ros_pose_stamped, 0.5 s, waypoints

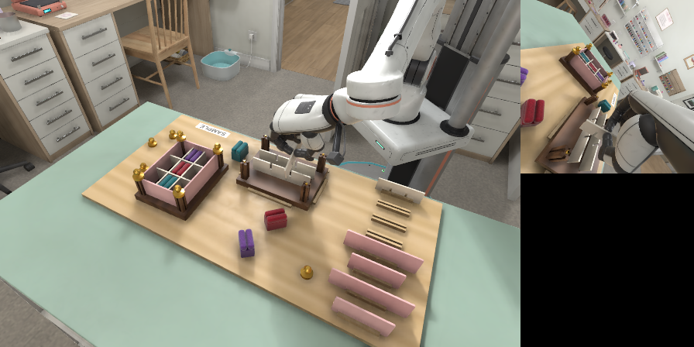R 564 212 118, -19 -25 -95, 65 -75 7, 0, tips 24 56 154, 26 76 156, 9 64 89, -14 61 79, -31 59 73. Camera 853 740 632, -25 -67 -70, -94 35 1
pose: {position: {x: 0.5642, y: 0.2116, z: 0.1182}, orientation: {x: 0.927, y: 0.340, z: -0.136, w: 0.087}}
gripper: {position: 0.0000}
thumb: {thumb_x: 0.0244, thumb_y: 0.0559, thumb_z: 0.1536}
index: {index_x: 0.0263, index_y: 0.0762, index_z: 0.1562}
middle: {middle_x: 0.0093, middle_y: 0.0641, middle_z: 0.0886}
ring: {ring_x: -0.0140, ring_y: 0.0610, ring_z: 0.0793}
little: {little_x: -0.0310, little_y: 0.0590, little_z: 0.0726}

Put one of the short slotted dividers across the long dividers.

pose: {position: {x: 0.5657, y: 0.2097, z: 0.1053}, orientation: {x: 0.927, y: 0.337, z: -0.138, w: 0.091}}
gripper: {position: 0.0004}
thumb: {thumb_x: 0.0255, thumb_y: 0.0624, thumb_z: 0.1508}
index: {index_x: 0.0276, index_y: 0.0704, index_z: 0.1531}
middle: {middle_x: 0.0093, middle_y: 0.0642, middle_z: 0.0887}
ring: {ring_x: -0.0142, ring_y: 0.0613, ring_z: 0.0786}
little: {little_x: -0.0300, little_y: 0.0590, little_z: 0.0746}
